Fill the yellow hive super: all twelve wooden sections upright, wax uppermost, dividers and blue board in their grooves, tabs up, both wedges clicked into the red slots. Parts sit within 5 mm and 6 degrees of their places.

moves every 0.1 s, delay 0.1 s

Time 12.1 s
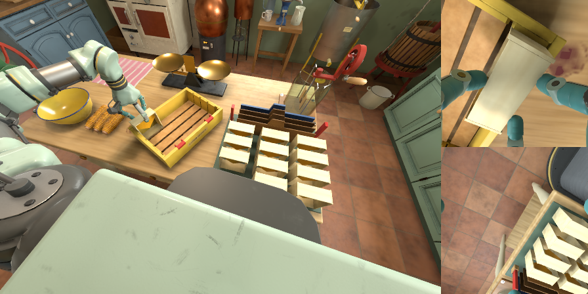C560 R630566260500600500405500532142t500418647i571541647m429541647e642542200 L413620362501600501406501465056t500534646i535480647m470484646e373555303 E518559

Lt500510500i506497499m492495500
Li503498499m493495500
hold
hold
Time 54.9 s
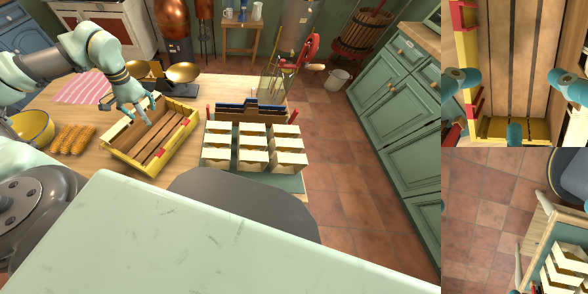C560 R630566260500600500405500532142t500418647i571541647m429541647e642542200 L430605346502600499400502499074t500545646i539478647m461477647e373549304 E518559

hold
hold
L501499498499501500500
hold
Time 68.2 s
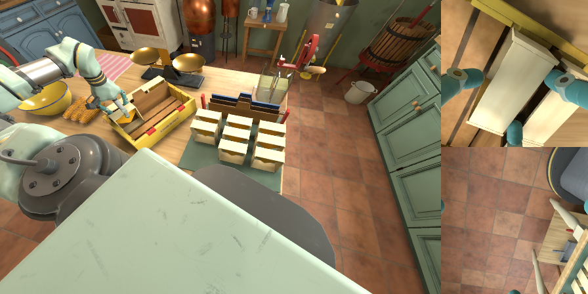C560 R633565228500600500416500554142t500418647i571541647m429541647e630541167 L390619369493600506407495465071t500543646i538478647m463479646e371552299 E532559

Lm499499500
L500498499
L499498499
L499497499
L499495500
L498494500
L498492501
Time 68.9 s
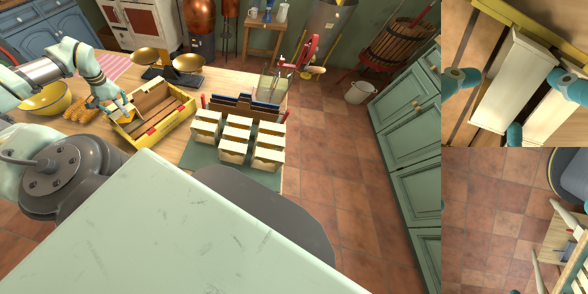C560 R633565228500600500416500554142t500418647i571541647m429541647e630541167 L389618369493600506407495465073t500544646i539478647m461478646e371552299 E532559

L498490500e501502501
L499485500t500501501
L509485496500502500500
L525488490500506500500
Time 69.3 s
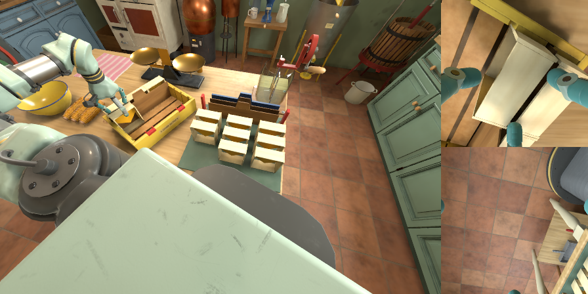C560 R633566228500600500416500554142t500418647i571541647m429541647e630542167 L389616369493600506407495465074t500545647i539478647m461478646e371553299 E532559

L544492483499511500500
L559495478499515500500
L568496475499518500500e505500512
L571497473498519499500t500500499
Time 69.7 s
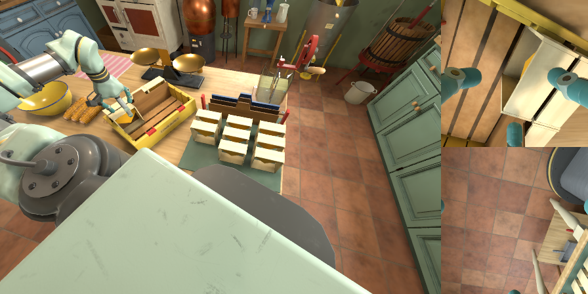C560 R633566228500600500416500554142t500418647i571541647m429541647e630542167 L401614365493600506403495475074t500545647i539478647m461478646e372552300 E532559

L572498473498520499500
L572497473498520499500
L572498472498520499500
L573498472498519499500
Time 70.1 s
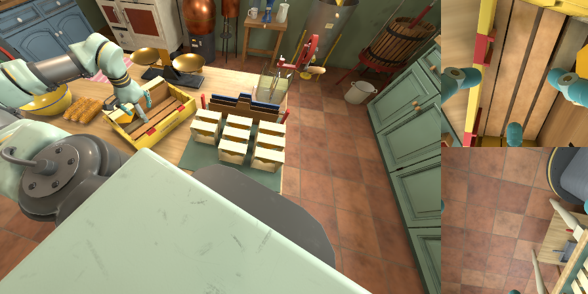C560 R633566228500600500416500554142t500418647i571541647m429541647e630541167 L426613356495600506400495498074t500545646i539478647m461478646e375551308 E532559

L573498472498519499500
L573497473498519499500
L572497473498520499500
L572497473498520499500e547490555
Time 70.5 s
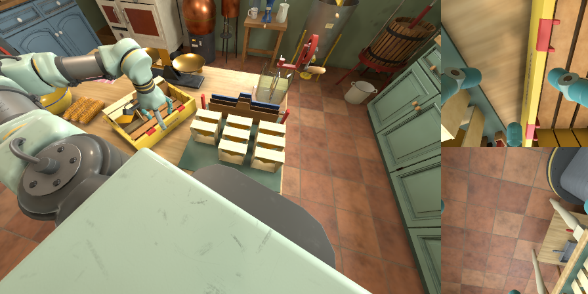C560 R633566228500600500416500554142t500418647i571541647m429541647e629541167 L448612348496600505402495518074t500545646i539478647m461478646e384549322 E532559

Re500498499 L572498473498520498500e554489556
L572498473498519498500e563488555
L572498473498519499500
L572498472498519499500
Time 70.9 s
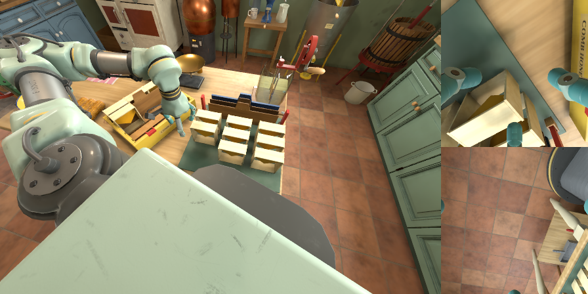C560 R633566228500600500416500554142t500418647i571541647m429541647e629542166 L470613341498600503407497538074t500545646i539478647m461478646e401546339 E532559

L572497473498519499500
L572497472498520499500
L572497473498520499500
L571498473498519499500e588497526
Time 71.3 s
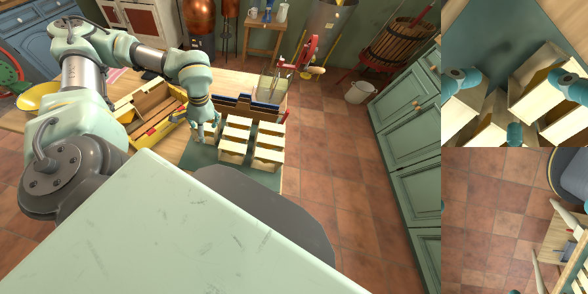C560 R633566228500600500416500554142t500418647i571541647m429541647e629542166 L492612332498600502417498556074t500545646i539478647m461478646e426545352 E532559

L564498476498517499500
L553498479498514499500
L536498485499510499500
L520498491
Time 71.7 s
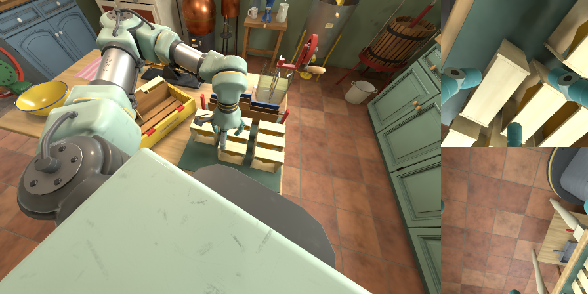C560 R632566228500600500416500554142t500418647i571541647m429541647e629542166 L508611326499600500426499567074t500545646i539478647m461478646e447544357 E532559

L508499496500503499500
hold
hold
hold
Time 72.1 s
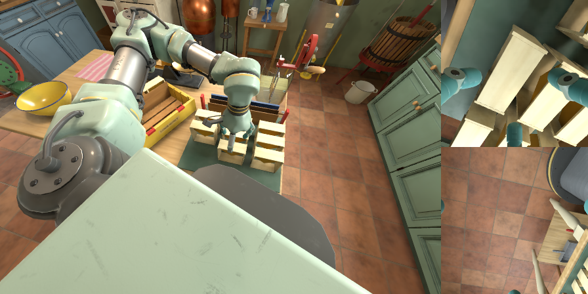C560 R632566228500600500416500554142t500418647i571541647m429541647e629542167 L512611325500600500429499570074t500545646i539478647m461478646e450544357 E532559

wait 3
L498499500
hold
hold
L498505500
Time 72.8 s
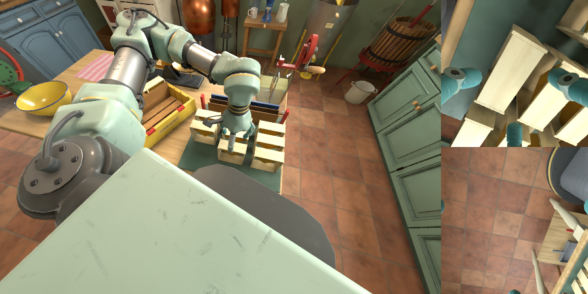C560 R632566228500600500416500554142t500418647i571541647m429541647e629542167 L512611325500600500429500570074t500545646i539478647m461478646e450544357 E532559

L498511500
L498517500
L498520500
L499519500
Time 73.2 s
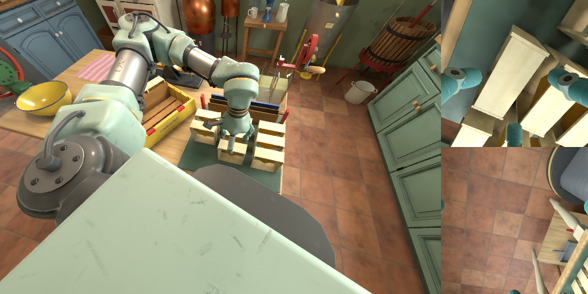C560 R632566228500600500416500554142t500418647i571541647m429541647e629542167 L512616325499600500429499570074t500545646i539478647m461478646e450547357 E532559

L499517500
L499512499
hold
hold
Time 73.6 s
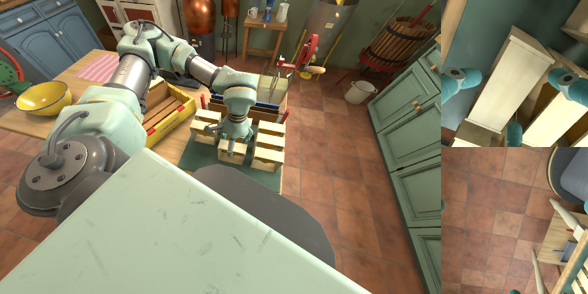C560 R632566228500600500416500554142t500418647i571541647m429541647e629542166 L512620325500600500429500570074t500545646i539478647m461478646e450550357 E532559

hold
hold
Lt500496500i496502500m503502500
Lt500488500i490506500m510506500
Li490506500
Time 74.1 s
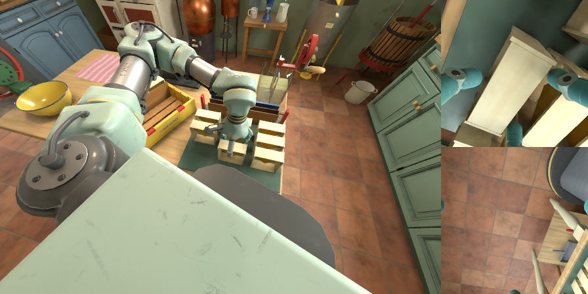C560 R632566228500600500416500554142t500418647i571541647m429541647e629542167 L512620325500600500429500570066t500541646i536479647m464480646e450550357 E532559

Lt500497500i496502499m504502500
Lt500499500i497502499m503501500
Lt500497499i494503498m504501499
L498497500
L498487499i495503499
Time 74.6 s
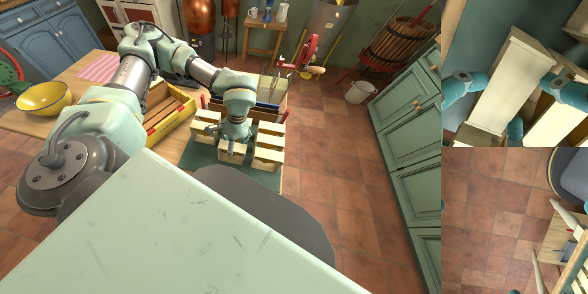C560 R632566228500600500416500554142t500418647i571541647m429541647e629542167 L512620325500600500429500570055t500535646i532481646m470483646e450550357 E532559

L498473498t500498500
L497455497m503500500
L494440497500499500500
L486433501500496500500e482456495
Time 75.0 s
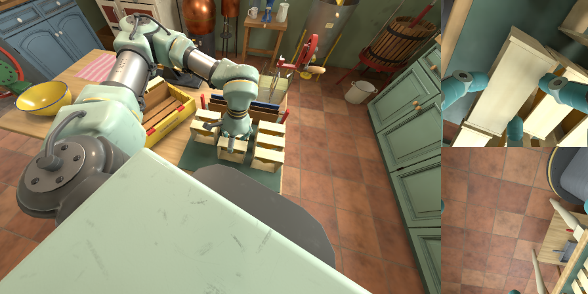C560 R632566228500600500416500554142t500418647i571541647m429541647e629542166 L511608325500600500428500570055t500535646i532481646m470483646e449544357 E532559

L476433507500493500500
L463443516500489500500
L451455525499486500500
L443471532499483500500
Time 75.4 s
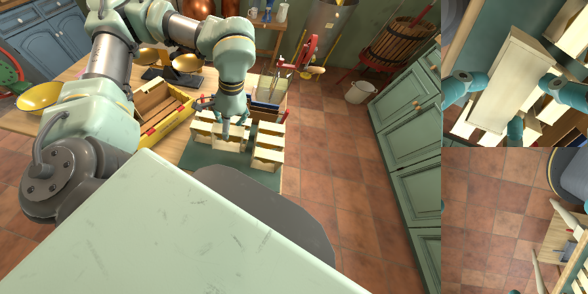C560 R632566228500600500416500554142t500418647i571541647m429541647e629542167 L501591330500600500421500562055t500535646i532481646m470483646e437533354 E532559

L438483537499481500500
L436492539500480500500
L435497540500480500500
L435498540500480501500
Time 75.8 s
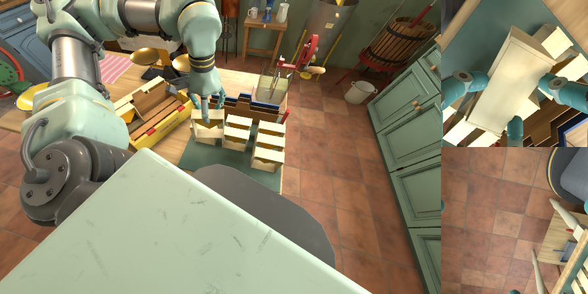C560 R633566228500600500416500554142t500418647i571541647m429541647e629542166 L482588342501600500410501544055t500535646i532481646m470483646e414534346 E532559

L436499540500480501500
L436499541501480501500
L436499541501480501500
L435499541501479501500
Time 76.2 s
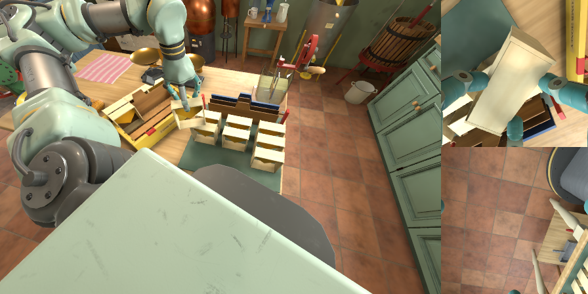C560 R633566228500600500416500554142t500418647i571541647m429541647e629542167 L463588354500600500403500525055t500535646i532481646m470483646e398539336 E532559

L435499540500479501500
L435499540500479500500
L436499540500480500500
L436499541501480501500i496504499m503499499
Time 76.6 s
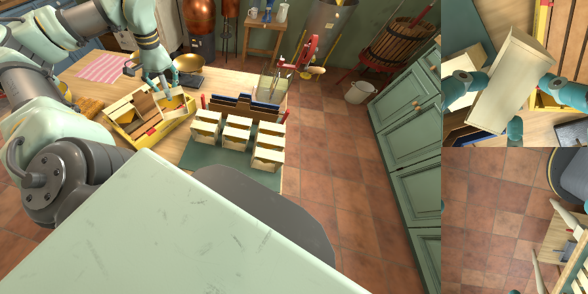C560 R633566228500600500416500554142t500418647i571541647m429541647e629542167 L447588365500600499400500506055t500535646i532481646m470483646e389543327 E532559

L436499540501480501500
L436499540501480501500
L436499540500480501500i494502499m502501499
L436499540500480501500
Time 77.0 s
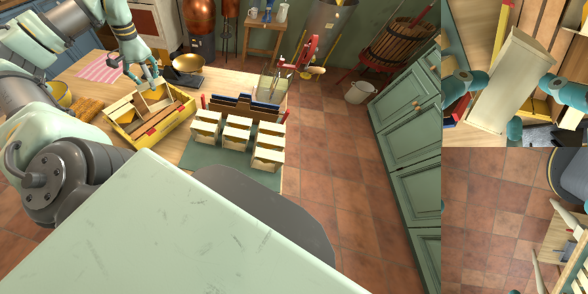C560 R633566228500600500416500554142t500418647i571541647m429541647e629542167 L428588378500600499401500485055t500535646i533482647m470483646e386545324 E532559

L439499538500481501500
L448499533501483501500
L460498525501487501500
L475499516501492501500
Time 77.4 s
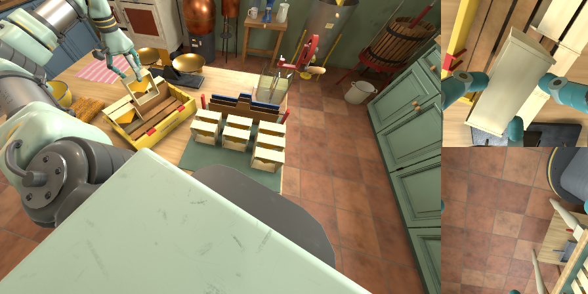C560 R633566228500600500416500554142t500418647i571541647m429541647e630542166 L411589388500600499406500467055t500535646i532481647m470484646e387545325 E532559

L487500508
L495501502
hold
hold
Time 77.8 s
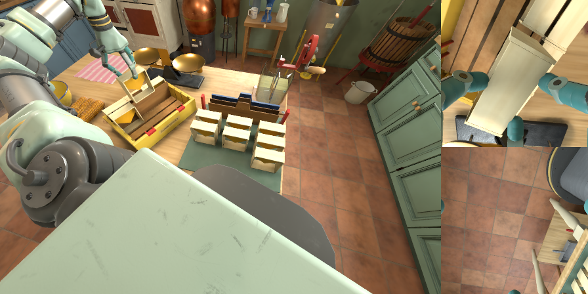C560 R633566228500600500416500554142t500418647i571541647m429541647e630542166 L408589391500600499407499464055t500535646i532481647m470484646e387545325 E532559

hold
Li496504499m503500500
hold
hold
hold
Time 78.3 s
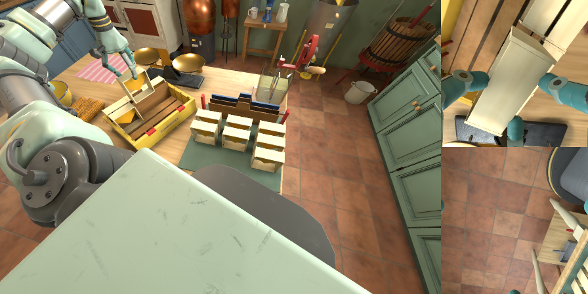C560 R633566228500600500416500554142t500418647i571541647m429541647e630542166 L408589391499600499407499464055t500535646i533482647m470484646e387545325 E532559

hold
L501498498
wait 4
L500504499
L499513499
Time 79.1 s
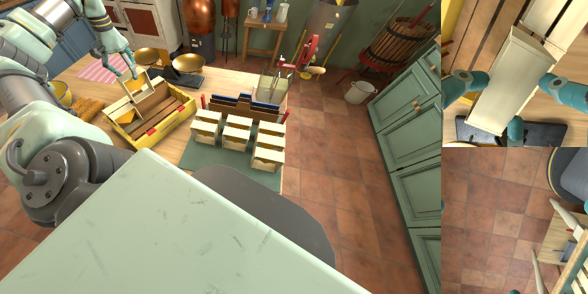C560 R633566228500600500416500554142t500418647i571541647m429541647e630542167 L408589391499600499407499464055t500535646i533482647m470484646e387545325 E532559

L499527499
L499540499501500501500
L502549497503500503500
L504552494505500505500
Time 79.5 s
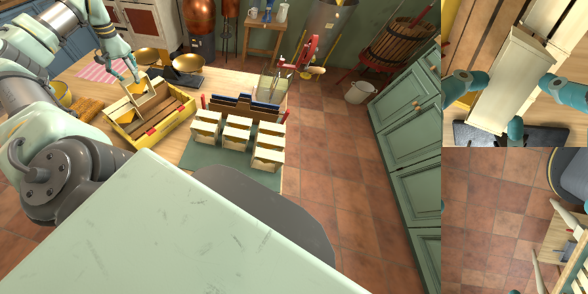C560 R633566228500600500416500554142t500418647i571541647m429541647e630542167 L408597391499600500407499464055t500535646i533482647m470484646e386547324 E532559

L506549492506500506500
L505543491506500507500
L501533493506500506500i495502499m503499499
L496524496505500505500
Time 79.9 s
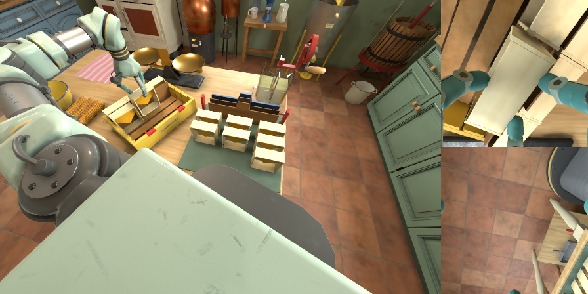C560 R633566228500600500416500554142t500418647i571541647m429541647e630542167 L409612389492600505407494464055t500535646i533482647m470484646e384549322 E532559

L494516498
L496510499
L498506499
hold
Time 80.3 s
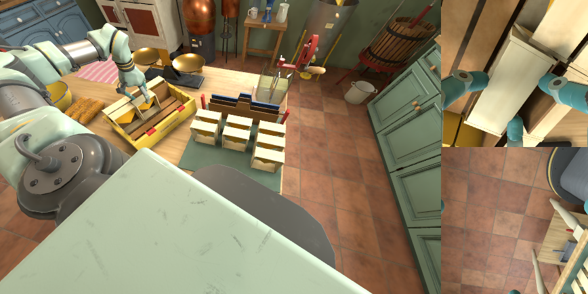C560 R633566228500600500416500554142t500418647i571541647m429541647e630542167 L408618389489599508407492464055t500535646i532482647m470484646e384550321 E532559

L500501499
L500500499
hold
hold
hold
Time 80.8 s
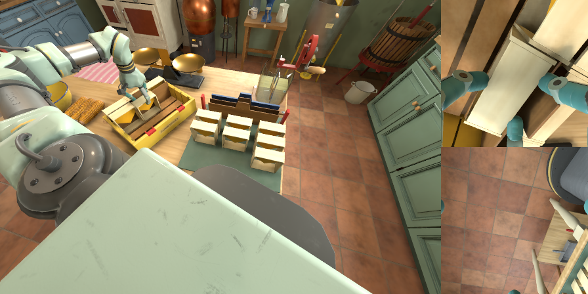C560 R633566228500600500416500554142t500418647i571541647m429541647e630542167 L408619389489599508407492464055t500535646i532481647m470484646e384550321 E532559

hold
Lt500499500i497502500m502500500
Lt500501500i500501500m501500500
Lt500502500i501499500m499499500
Lt500503500i502499500m497498500
Lt500504500i503498500m496498500
Lt500508500i506496500m493496500
Li504497500m494496501
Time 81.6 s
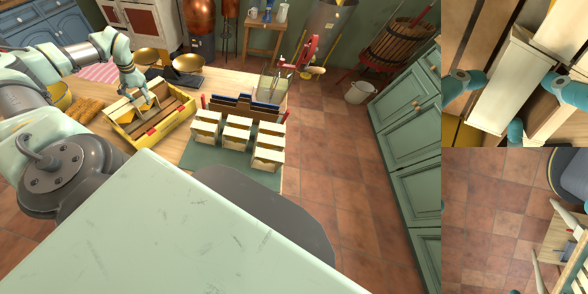C560 R633566228500600500416500554142t500418647i571541647m429541647e630542167 L408619389489599508407492464064t500540646i536479647m466481646e384550321 E532559

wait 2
Lm499499500
Lm499499500
L499498499
L499497500
L498495500
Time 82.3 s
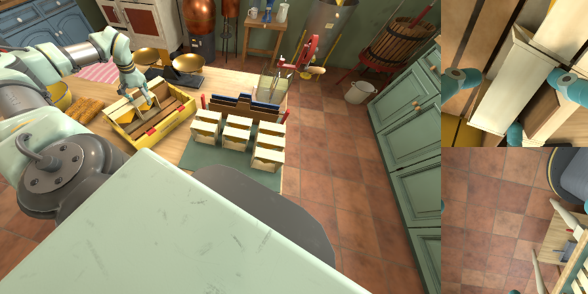C560 R633566228500600500416500554142t500418647i571541647m429541647e630542167 L407619389489599508407492464073t500545646i538478647m461478647e384550321 E532559

L498493501
L497492501
L497489501
L498485500
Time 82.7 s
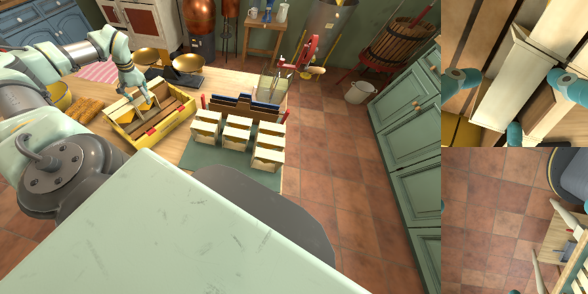C560 R633566228500600500416500554142t500418647i571541647m429541647e630542167 L407618389489599508407492464073t500545646i538478647m461478647e384549321 E532559

L507480495500502500500
L521477488500505500500
L539478479499509500500
L554482471499513500500
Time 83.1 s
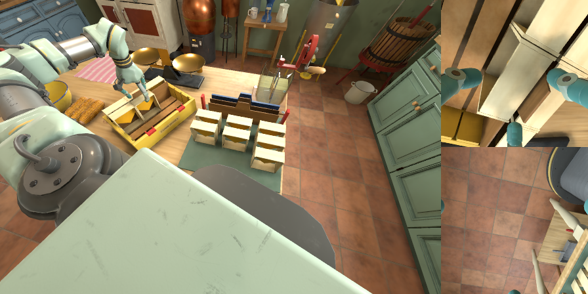C560 R633566228500600500416500554142t500418647i571541647m429541647e630542167 L410612388489599509406493466073t500545646i538478647m461478647e383549320 E532559

L563488465498515500500
L568492463498516499500
L570496462497517499500
L570497462497517499500
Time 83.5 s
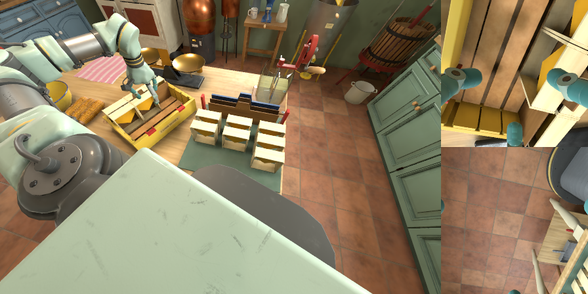C560 R633566228500600500416500554142t500418647i571541647m429541647e629542167 L431609377491599509402492483073t500545646i538478647m461478647e385548323 E532559

Re500500501 L570498461497517499500e524494527
L570499461497517499500e529492530
L570499461498517499500
L570499462498517499500
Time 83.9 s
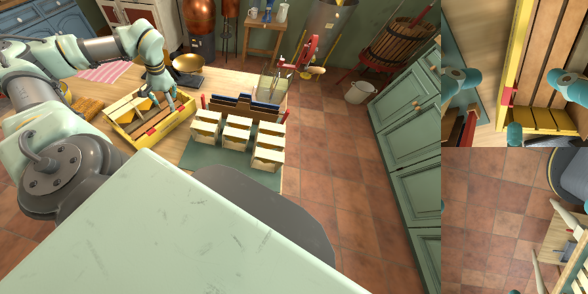C560 R633566228500600500416500554142t500418647i571541647m429541647e629542167 L449609367492599508400492498073t500545646i538478647m461478647e393547331 E532559

L570499461497516498500
L570499462497516498500
L570499462497516498500
L570499462497517499500e563496537
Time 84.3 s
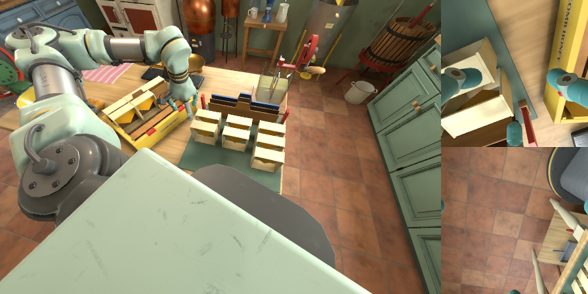C560 R633566228500600500416500554142t500418647i571541647m429541647e629542167 L473609355495600506402494518073t500545646i538478647m461478647e407545343 E532559

L570499462498517499500e569496535
L570499461498517499500e574497531
L570499461498517499500e577499527
L570499461497517498500e580501522
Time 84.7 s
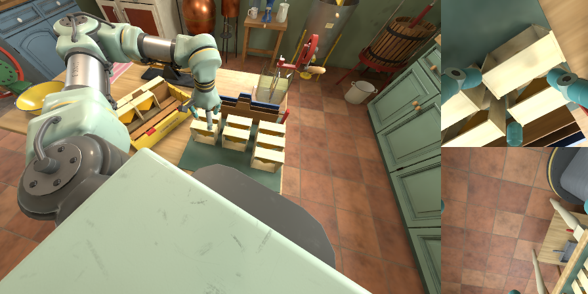C560 R633566228500600500416500554142t500418647i571541647m429541647e629542167 L492608345496600505406494533073t500545646i538478647m461478647e428544353 E532559

L570499462497517498500
L570498462497517498500
L570499462498517498500
L570499462498517499500
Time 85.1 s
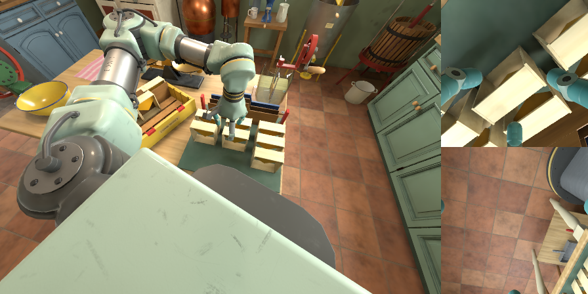C560 R632566228500600500416500554142t500418647i571541647m429541647e629542166 L513609333498600503413497549073t500545646i538478647m461478647e452545357 E532559

L570500462498516499500
L569500463498516499500
L561503466498515498500
L549507472498512498500
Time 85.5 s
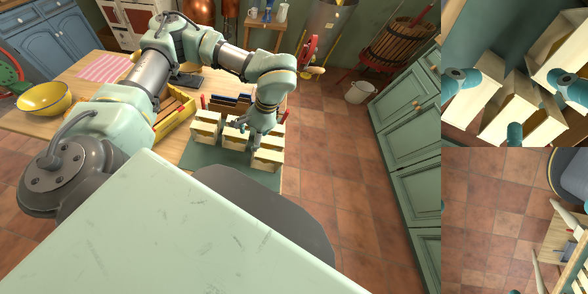C560 R632566228500600500416500554142t500418647i571541647m429541647e629542166 L537609321499600501424498565073t500545646i538478647m461478647e476546355 E532559

L533508481499508499500
L517506489499504499500
hold
hold
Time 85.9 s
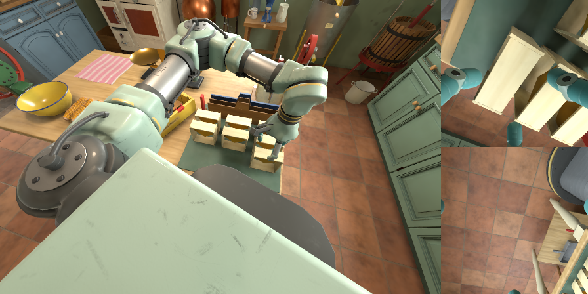C560 R632566228500600500416500554142t500418647i571541647m429541647e628542167 L545611316499600500428499570073t500545646i538478647m461478647e485548352 E532559

hold
L499499500
hold
L499502500
L499508500
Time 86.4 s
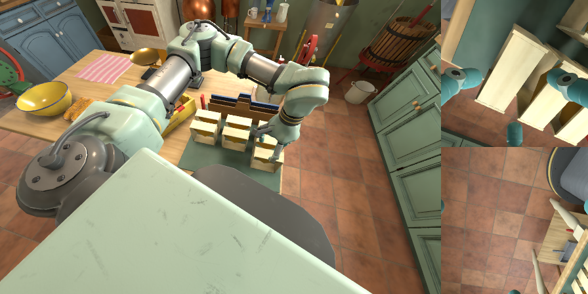C560 R632566228500600500416500554142t500418647i571541647m429541647e629542167 L546612316500600500428500570073t500545646i538478647m461478647e485548352 E532559

L498514500
L498518500
L499519500
L499518500
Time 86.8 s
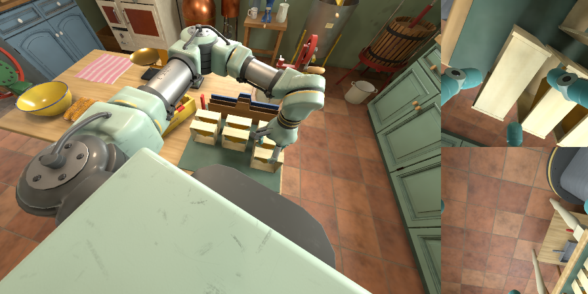C560 R632566228500600500416500554142t500418647i571541647m429541647e629542166 L546616316500600500428500570073t500545646i538478647m461478647e485551352 E532559

L499515499500501500500
hold
hold
hold
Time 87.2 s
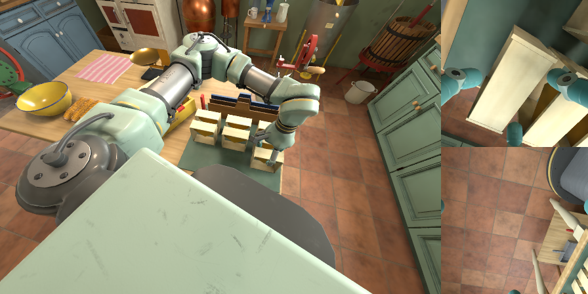C560 R632566228500600500416500554142t500418647i571541647m429541647e629542166 L546620316500600500429500570073t500545646i538478647m461478647e486554352 E532559

hold
hold
hold
L498499500
L497499501
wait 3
